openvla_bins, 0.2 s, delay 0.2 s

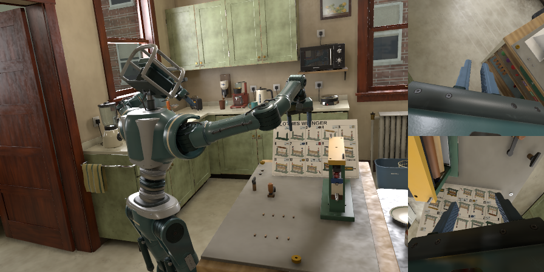R 426 -44 1452, 19 86 46, -98 19 5, 72. L -73 -198 2026, 66 62 43, 41 18 -89, 20. Base. Camera 655, -10 -97 -23

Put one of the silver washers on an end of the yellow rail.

107 136 168 111 90 114 166 128 128 128 128 128 128 46 128 128 128
